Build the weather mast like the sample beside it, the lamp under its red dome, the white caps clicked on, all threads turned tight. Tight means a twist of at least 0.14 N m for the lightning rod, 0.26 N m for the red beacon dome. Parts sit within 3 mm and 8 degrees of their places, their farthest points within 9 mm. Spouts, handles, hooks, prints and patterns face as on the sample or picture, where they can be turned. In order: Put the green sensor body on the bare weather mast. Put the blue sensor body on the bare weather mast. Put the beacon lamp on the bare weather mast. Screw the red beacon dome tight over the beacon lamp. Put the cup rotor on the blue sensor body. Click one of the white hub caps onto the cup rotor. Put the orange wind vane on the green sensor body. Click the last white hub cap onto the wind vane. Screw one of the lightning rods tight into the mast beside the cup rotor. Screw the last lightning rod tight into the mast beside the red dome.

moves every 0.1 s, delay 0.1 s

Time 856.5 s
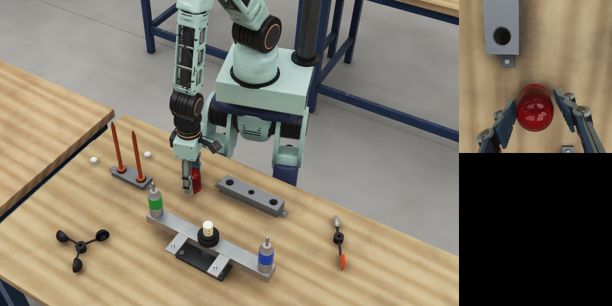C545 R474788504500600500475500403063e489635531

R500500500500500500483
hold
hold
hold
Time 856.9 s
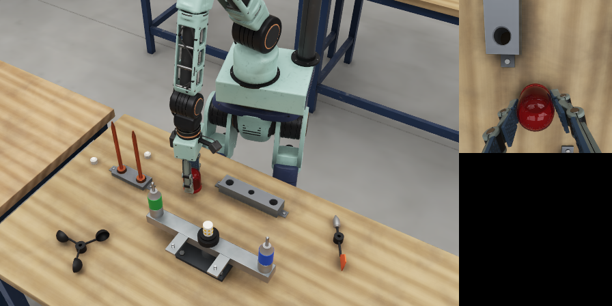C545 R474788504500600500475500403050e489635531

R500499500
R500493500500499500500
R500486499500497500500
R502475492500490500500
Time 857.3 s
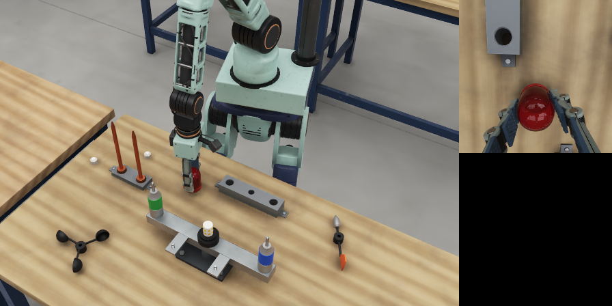C545 R474785504500600500477500403050e490633534

R504466484500482500500
R506462473501477500500
R508460464500473500500
R509462458500472500500
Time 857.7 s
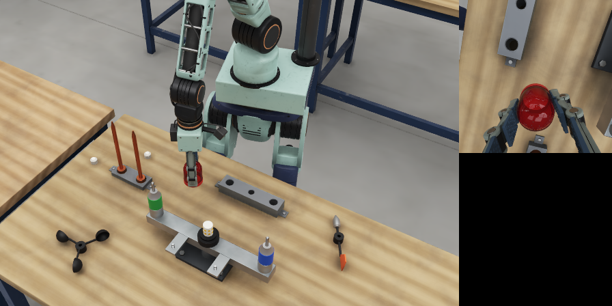C545 R477769493500600500511500401050e496628542

R510465456500472500500
R511469453500472499500
R511472452500472499500
R511474450500473500500
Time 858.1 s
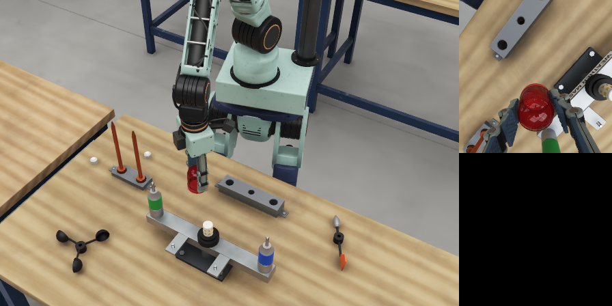C545 R481755472500600501551501414050e496629539

R512478449499473500500
R512485448499473500500e495516473
R511493451499475499500
R508505465499481500500
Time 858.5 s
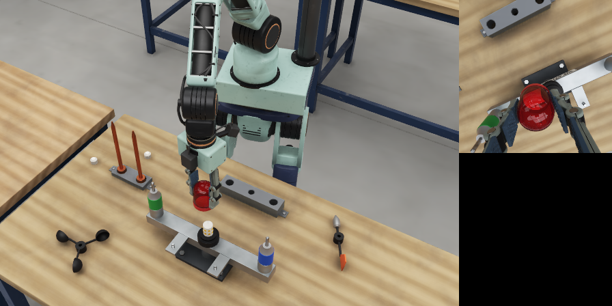C545 R487748450500600501581500441050e494636527

R504514481499487500500
R502516493499493500500
R500513498499497500500
R500507500
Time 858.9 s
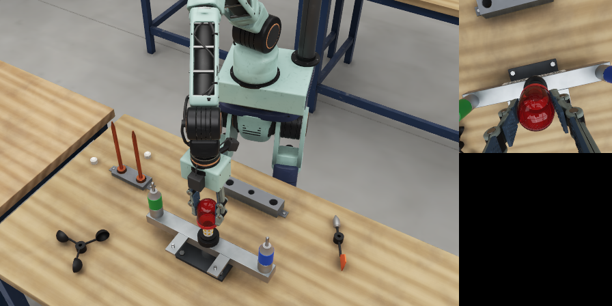C545 R488754445500600500588500453050e491640522

hold
hold
R500505501
R500511501
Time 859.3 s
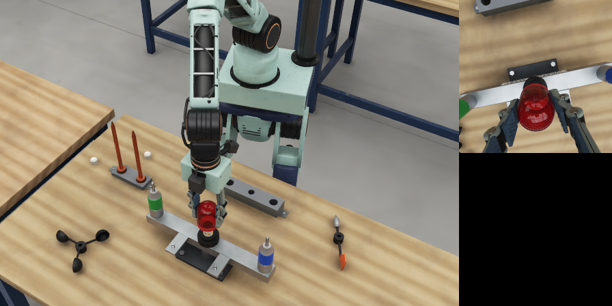C545 R488755445500600500588500453050e491641522

R500516500
R500518499
R500516500
R500512500
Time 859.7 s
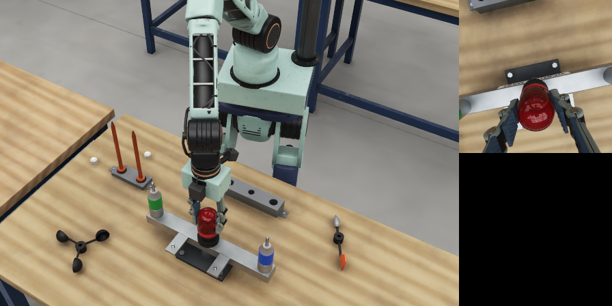C545 R488763445500600500588500453050e490643519

R500510500
R500508500
R500504500
hold
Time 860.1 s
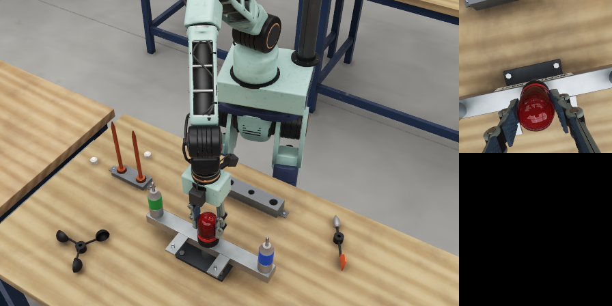C545 R488766445500600500588500453050e490644518

hold
R500502500500510500500
R500502500500521500500
R501502500500536500500
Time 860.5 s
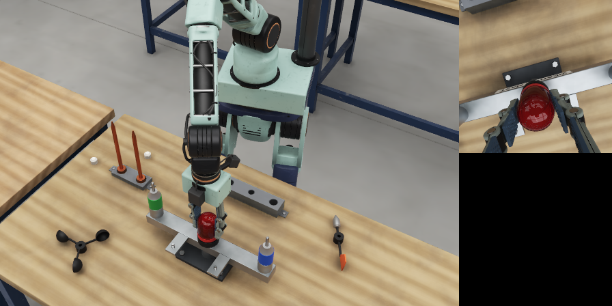C545 R488766445500600500580500440050e491644517

R501502500500549500500
R501503500500555500500
R501503500500556500500
R501503500500556500500
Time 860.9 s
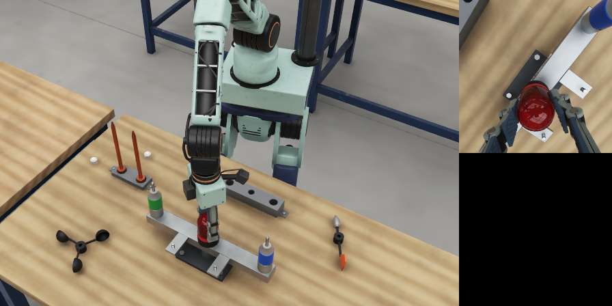C545 R488766445500600500515500401050e497643516

R501503500500556500500
R501503501500557500500
R501503501500557500500
R501503501500556499500e519501494
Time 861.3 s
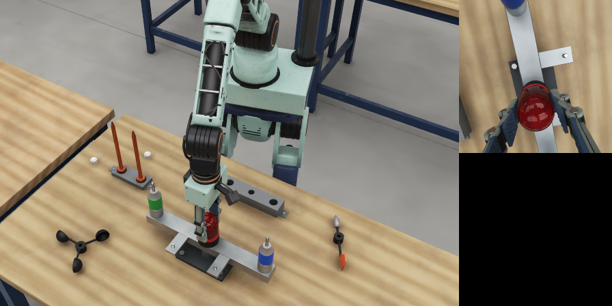C545 R487766445500600500436499423050e504642514

R501503501501555499500
R502503501501555500500
R502503501501556500500
R502503501501556499500
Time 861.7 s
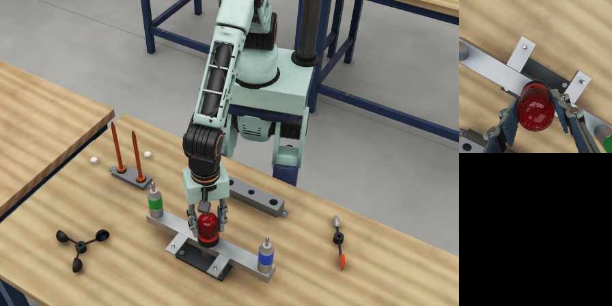C545 R487766445500600499400499495050e512643512

R502503501501556499500
R502503501501557499500
R503503501501556499500
R503504501501556499500
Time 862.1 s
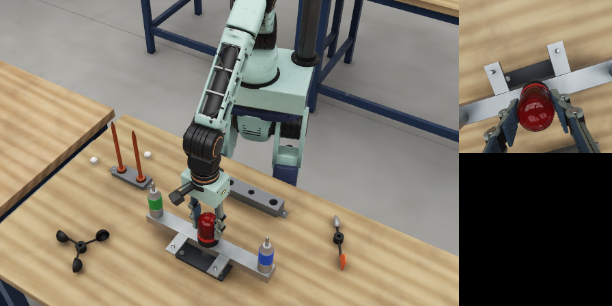C545 R487766445500600500429500571050e518644510

R503504501501556499500
R503504501501556500500
R503504501501556500500
R503504501501556499500e520509492
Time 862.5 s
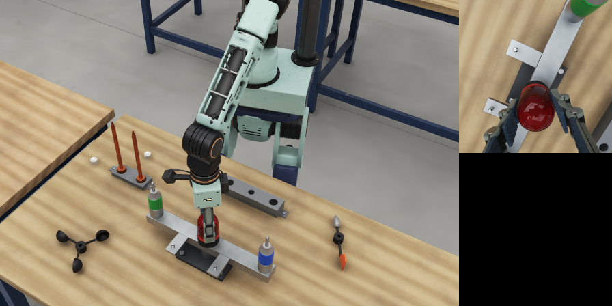C545 R487766445499600500506500600050e525646508

R503504501501556499500
R503504501501556500500
R503504501501556500500
R503504501501556499500
